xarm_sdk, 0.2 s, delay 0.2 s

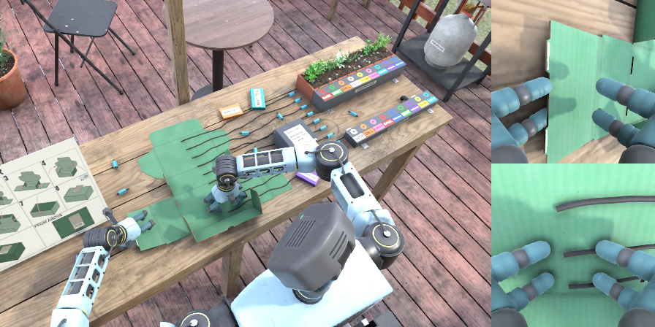R 480 -25 -1, 0 0 -100, 0 -100 0, 40, tips 19 -28 112, 19 28 112, -19 28 112, -19 -28 112. L 508 258 22, 35 -49 -80, 4 -84 54, 38, tips 19 28 112, 19 -27 111, -19 -28 112, -19 28 112. Base. Camera -77 274 1171, 48 -31 -82, -46 -88 7
right.set_servo_cartesian([480.1, -25.0, -1.1, -180.0, -0.2, 0.1])
right.set_gripper_position(301)
right.move_thumb(18.6, -27.9, 112.1)
right.move_index(18.6, 27.9, 112.1)
right.move_middle(-18.6, 27.8, 112.1)
right.move_ring(-18.6, -27.9, 112.1)
left.set_servo_cartesian([508.4, 257.7, 22.1, 145.9, -15.9, 13.5])
left.set_gripper_position(291)
left.move_thumb(18.6, 27.8, 112.0)
left.move_index(18.6, -26.7, 111.4)
left.move_middle(-18.6, -28.3, 112.5)
left.move_ring(-18.6, 27.6, 112.1)
base.move(0.0, 0.0, 0.0)

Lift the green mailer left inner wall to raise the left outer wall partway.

right.set_servo_cartesian([479.3, -26.0, -12.6, -180.0, -0.1, 0.5])
right.set_gripper_position(328)
right.move_thumb(18.6, -30.8, 114.0)
right.move_index(18.6, 29.2, 113.4)
right.move_middle(-18.6, 31.8, 115.0)
right.move_ring(-18.6, -32.8, 115.0)
left.set_servo_cartesian([511.0, 244.8, 42.0, 144.8, -9.8, 21.1])
left.set_gripper_position(298)
left.move_thumb(18.6, 28.2, 112.4)
left.move_index(18.6, -27.7, 112.1)
left.move_middle(-18.6, -26.9, 111.1)
left.move_ring(-18.6, 27.3, 112.8)
base.move(0.0, 0.1, 0.0)
